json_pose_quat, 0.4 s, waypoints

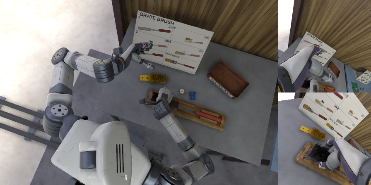R 436 -50 80, 0 0 -100, 98 20 0, 46, tips 15 16 124, 23 77 126, 6 77 125, -11 42 56, -22 42 51. L 478 61 451, 44 -83 -35, -80 -54 27, 96, tips 15 12 123, 21 -106 124, 4 -106 125, -13 -107 122, -28 -104 102. Base. Camera 121 -81 1300, 22 12 -97, 50 -86 1
{"right": {"position": [0.436, -0.050, 0.080], "rotation": [0.002, 0.633, 0.774, 0.000], "gripper": 0.046, "thumb": [0.015, 0.016, 0.124], "index": [0.023, 0.077, 0.126], "middle": [0.006, 0.077, 0.125], "ring": [-0.011, 0.042, 0.056], "little": [-0.022, 0.042, 0.051]}, "left": {"position": [0.478, 0.061, 0.451], "rotation": [0.363, 0.759, -0.315, 0.439], "gripper": 0.096, "thumb": [0.015, 0.012, 0.123], "index": [0.021, -0.106, 0.124], "middle": [0.004, -0.106, 0.125], "ring": [-0.013, -0.107, 0.122], "little": [-0.028, -0.104, 0.102]}, "base": [0.000, 0.000, 0.000]}

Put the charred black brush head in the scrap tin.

{"right": {"position": [0.488, -0.092, 0.109], "rotation": [0.000, 0.660, 0.751, 0.001], "gripper": 0.032, "thumb": [0.017, 0.046, 0.117], "index": [0.022, 0.060, 0.123], "middle": [0.006, 0.064, 0.122]}}
